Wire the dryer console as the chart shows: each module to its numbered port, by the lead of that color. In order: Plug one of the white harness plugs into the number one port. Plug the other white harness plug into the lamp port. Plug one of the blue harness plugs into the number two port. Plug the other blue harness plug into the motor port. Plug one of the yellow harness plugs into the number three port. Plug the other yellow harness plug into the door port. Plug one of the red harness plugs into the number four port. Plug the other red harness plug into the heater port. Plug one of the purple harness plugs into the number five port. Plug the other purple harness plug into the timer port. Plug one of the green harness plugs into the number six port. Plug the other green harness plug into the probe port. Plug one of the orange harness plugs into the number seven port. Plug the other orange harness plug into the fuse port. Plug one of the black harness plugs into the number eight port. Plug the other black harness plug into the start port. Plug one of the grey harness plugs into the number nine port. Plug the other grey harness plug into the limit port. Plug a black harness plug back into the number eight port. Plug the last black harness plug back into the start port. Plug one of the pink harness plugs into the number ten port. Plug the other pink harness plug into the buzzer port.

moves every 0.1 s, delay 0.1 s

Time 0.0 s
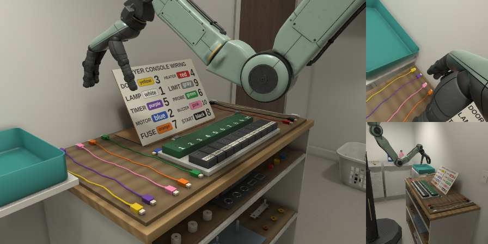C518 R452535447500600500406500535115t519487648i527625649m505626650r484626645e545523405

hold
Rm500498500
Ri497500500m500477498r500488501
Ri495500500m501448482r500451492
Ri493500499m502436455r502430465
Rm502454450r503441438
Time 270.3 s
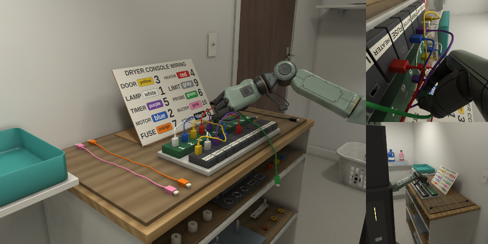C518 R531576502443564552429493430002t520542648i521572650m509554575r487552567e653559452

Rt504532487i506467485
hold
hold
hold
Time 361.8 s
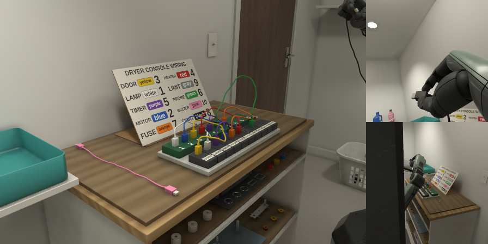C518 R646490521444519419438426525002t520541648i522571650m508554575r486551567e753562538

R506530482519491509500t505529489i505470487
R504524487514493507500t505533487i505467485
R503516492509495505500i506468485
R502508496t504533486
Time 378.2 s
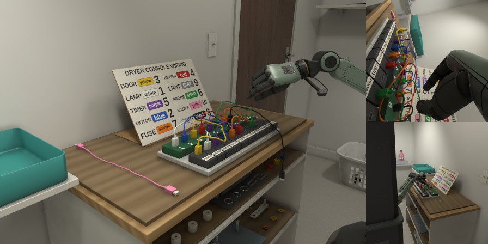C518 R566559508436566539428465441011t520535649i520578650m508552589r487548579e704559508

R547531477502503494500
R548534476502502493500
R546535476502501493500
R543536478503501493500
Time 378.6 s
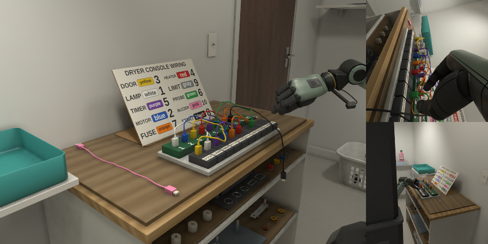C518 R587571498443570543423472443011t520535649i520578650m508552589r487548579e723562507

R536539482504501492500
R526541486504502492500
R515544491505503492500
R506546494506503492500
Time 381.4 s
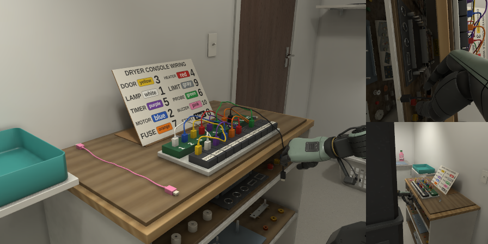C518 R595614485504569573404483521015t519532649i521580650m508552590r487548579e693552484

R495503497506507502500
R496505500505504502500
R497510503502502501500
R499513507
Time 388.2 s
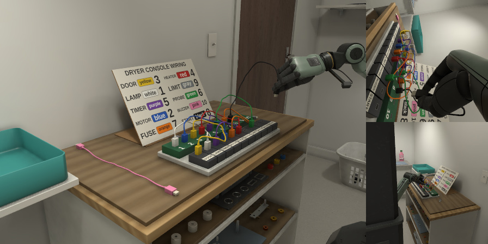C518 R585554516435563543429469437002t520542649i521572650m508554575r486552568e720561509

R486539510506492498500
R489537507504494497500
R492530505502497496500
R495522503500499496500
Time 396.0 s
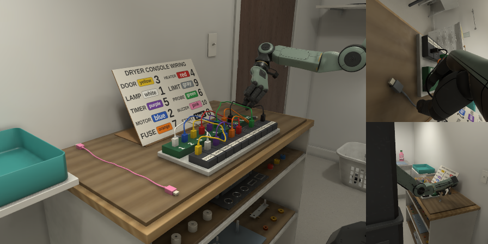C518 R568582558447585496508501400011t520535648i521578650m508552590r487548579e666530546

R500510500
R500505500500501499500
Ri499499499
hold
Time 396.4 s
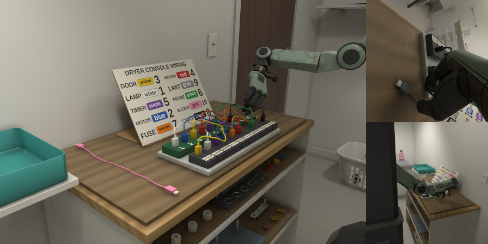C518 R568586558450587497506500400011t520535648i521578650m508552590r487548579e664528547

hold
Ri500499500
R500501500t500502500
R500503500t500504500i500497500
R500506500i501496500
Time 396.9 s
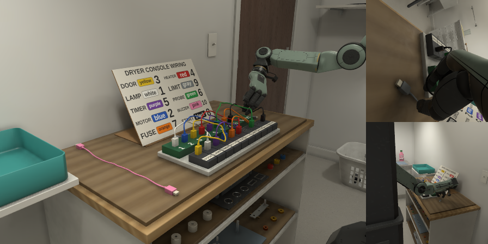C518 R568586558450586497506500400009t520536648i521577650m508553590r487548579e664528547

R500509500t500504500
R501511500t500504500i501496500
R503511501i500496500
R507509502t500504500i500495500
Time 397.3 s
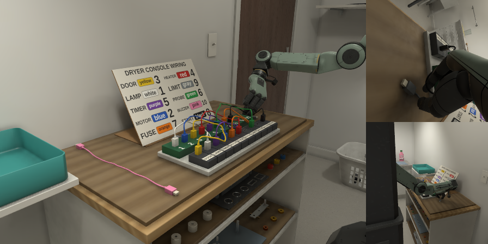C518 R568590558450587497506500400003t520541648i521574650m508553590r487548579e664528547

R514505502500501498500i500494500
R520502502500504495500t500503499i501494498
R525501502500508490500t501513496i503484495m500500497r500500497
R529500501500511487500t502521493i504476491m500499496r500500496
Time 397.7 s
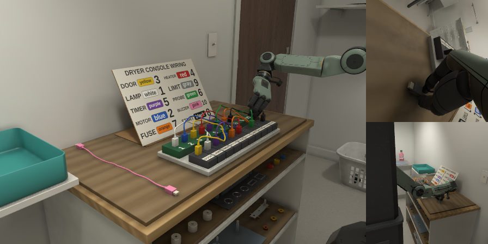C518 R575592559455589499502499400000t520545648i521571650m508553590r487548579e668532546

R530500499499513486500t502519493i504477491m500500496
R530502496498514486500m500500496r500500497
R530502492498515487500t499490503i499504501m500500499r500500499
R531502488497515487500t500494502i500499500m500500504r500500504
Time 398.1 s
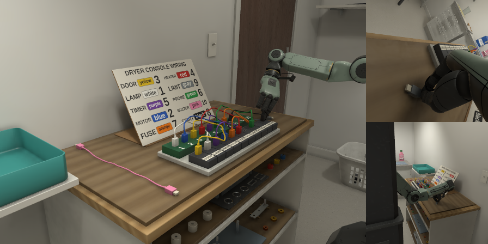C518 R588592557473596504481499402000t520555645i522567649m508553584r487548575e676540541

R530501485496514488500t501501500i501493498m500500501r500500502
R529501482496514488500t502508498i502487496m500500496r500501497
R528501482496515489500t502507498i502489496m500500496r500500496
R528502482496515490500m500500496r500500497
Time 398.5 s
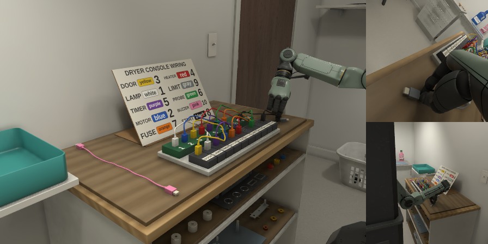C518 R601592550491600503459500409000t519552647i522566649m508552584r486549574e685548535

R528502482495515491500t500493502i500501501m500500503r500499506
R528502482495514492500m500500503
R527503482495512493500i500500501r500500505
R525504483496510494500t500496501m500500503
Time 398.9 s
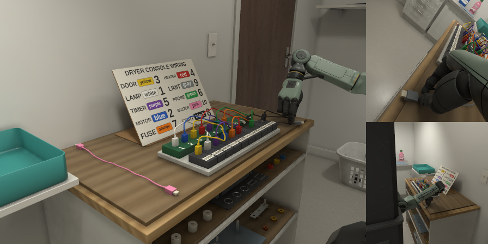C518 R613592542503600497440500420000t519547648i521572651m508552585r487548579e696554529

R519505486i501496499
R513506489499502498500t501497501m500500504
R508505492i500498500m500500502
R505503496t501500500
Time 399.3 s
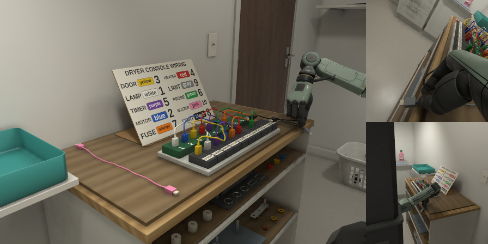C518 R621594537508600494434501425000t519544649i522568650m508552589r487548580e704557524

R503501498t500501500
Ri500498499
Ri500499499
hold
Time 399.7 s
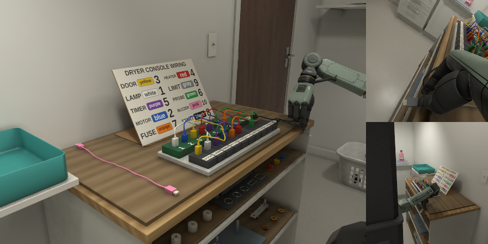C518 R622595536508600494434501425000t520544649i522567650m508552589r487548580e705558523

hold
hold
hold
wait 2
R500499500t500498499i500503499
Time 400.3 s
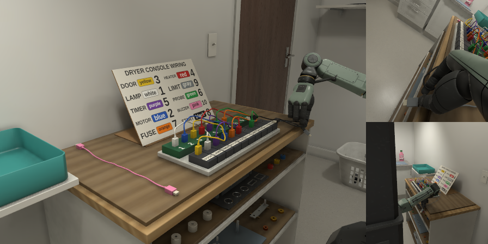C518 R621595536508599494434501425000t520545649i522567650m508552589r487548580e705558523

Rt500494499i499507499
R501498500t500491500i499512499
R501498500t500489500i498515499
R500498500i498513499
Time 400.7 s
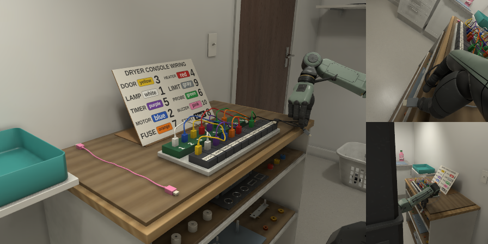C518 R622594536508600494434501425007t520538649i521576649m508552589r487548580e705558523

R500499500499500500500i499509500
R504502500496499497500i500500501
R507505501493498493500i500495501
R508508502491498492500i500494501
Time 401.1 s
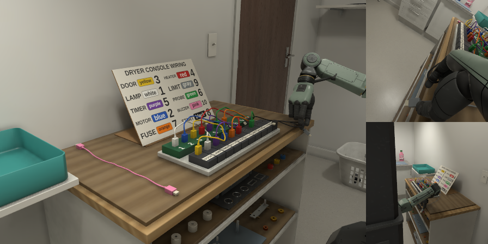C518 R623594536511599490435500424018t520532648i520586649m508552589r487548580e704558523

R507510502491498492500i500495501
R504511501494499495500i501496500
R499510502
R498507502i500497500
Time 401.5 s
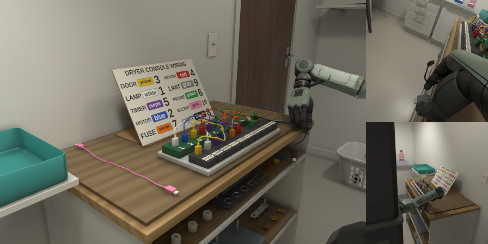C518 R625599536521596480436497423016t520532648i520581650m508552589r487548580e701556527

R498504502501500500500
hold
R499500501i500500499
Ri500501499
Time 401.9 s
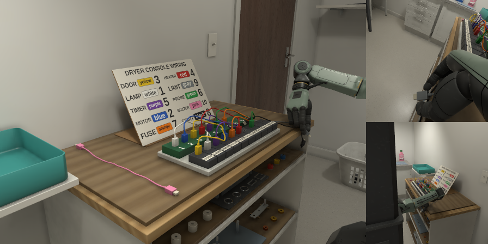C518 R625600537521596480436498423015t520532648i520579650m508552589r487548580e700556528

Ri500502500
hold
Rt500501500i500500501
Rt500504500i500495500
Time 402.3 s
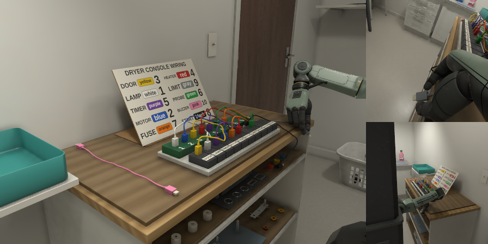C518 R624600537521596481436498423015t520532648i520581650m508552589r487548580e700556528

Ri500494500
Rt500504501i501494500
Rt500503500i501494500
Rt500504500i501494500
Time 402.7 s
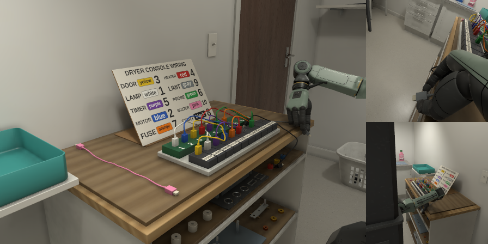C518 R624600537521596481436498423008t520536649i521574651m508552589r487548580e700556528

Rt500502499i500497499
Rt501516496i502484495m500500498r500500498
Rt503529490i505472488m500500496r500500496
Rt503535486i506466484
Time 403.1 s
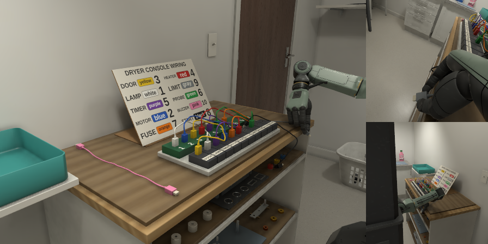C518 R624600537521596481436498423005t520538649i521571650m508552588r487548578e700556528

Rt503534486m500500496r500500496
Rm500500496r500500497
Ri505467484m500500496r500500497
Rm500500496r500501497
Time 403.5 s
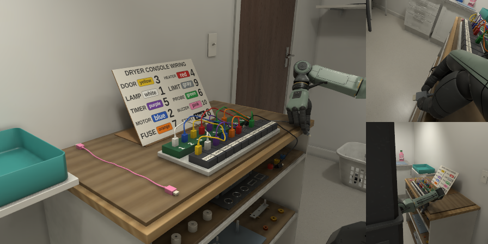C518 R624600537521596481436498423003t520540648i523571650m508552583r487548574e700556528

hold
R500499500i506466484m500500496r500501497
R500494500501499502500
R501488499502499504500t503533486m500501497r500501497
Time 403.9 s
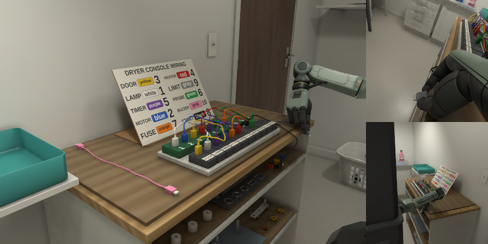C518 R624600537520596481436498423003t520540648i521571650m508553578r487550570e700556528

R504481496503500506500
R507475494503502508500
R509468493502506511500m500501499r500502499
R511461492500511513500
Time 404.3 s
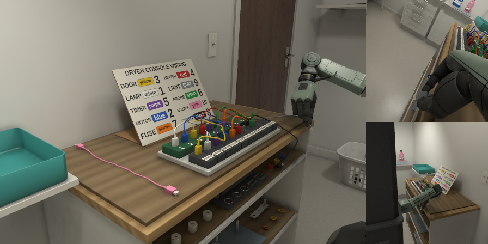C518 R626590535509598485435494424003t520540648i521571650m508554576r487550568e704557525

R511456492496517514500
R510454493491521514500
R509453494487523513500
R508451494484523513500
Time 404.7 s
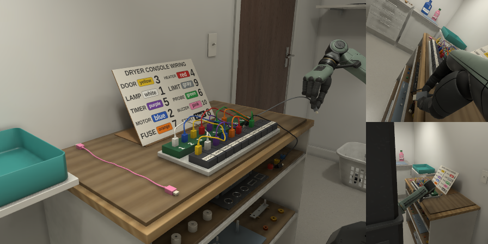C518 R629570532483596479420474445004t520540648i521571650m508554576r486552567e718561517

R508451494481522512500
R507451494479520512500
R507451495477518512500
R507451495474516511500
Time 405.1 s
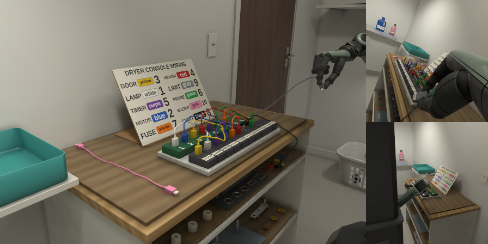C518 R632548529457582462416449484004t520540648i521571650m508554576r486552567e730562508

R507452495473514511500
R506453495472512511500
R506453494471509511500
R505453494470505511500
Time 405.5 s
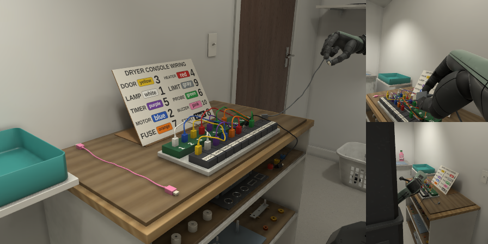C518 R634525525437555445425438523004t520540648i521571650m508554576r487552567e737561498

R505454495469502511500
R504455495469499511500
R503455495469496510500
R503457495470494510500
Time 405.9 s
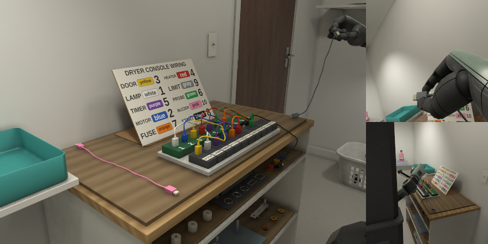C518 R636503522431516429435444552004t520540648i521571650m508554576r486552567e741560494

R503462495474493510500
R502470494479495509500
R501485493487501508500
R501502493497507506500
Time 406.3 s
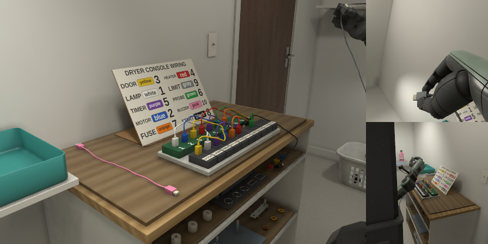C518 R637487519437481425437456564004t520540648i521571650m508554576r486552567e744560495

R501518493507514503500
R501528493514518500500
R500529493516518498500
R500525494516515497500
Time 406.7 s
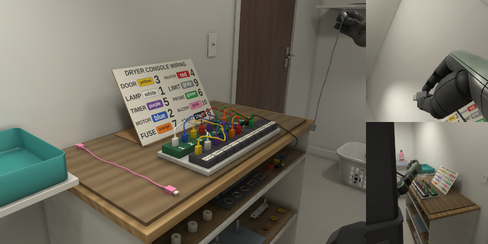C518 R637496517423488438453445569004t520540648i521571650m508554576r486552567e757556488

R500518496513511497500
R499511498508506498500
R499505499504502499500
hold
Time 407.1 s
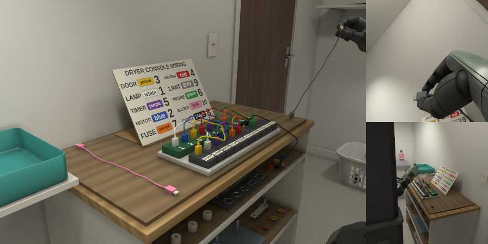C518 R636503516414500449461436566004t520540648i521571650m508554576r486552567e766552486

hold
hold
hold
B506500501
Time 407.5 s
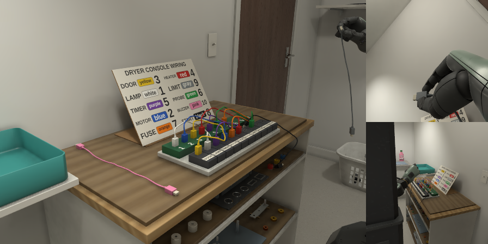C518 R636503516414501449461435565004t520540648i521571650m508554576r486552567e766552486

B517500502
B530500503
B541500504
B548500505
